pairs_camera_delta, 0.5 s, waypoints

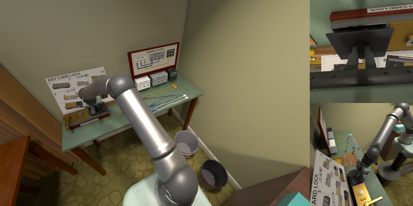R -438 30 877, -19 36 91, -89 33 -32, 12. Camera 1532, 0 -70 -72

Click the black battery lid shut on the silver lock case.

position x=-4 y=+3 z=+12 rotation rx=+0.4 ry=-0.2 rz=+0.1 grip=-12
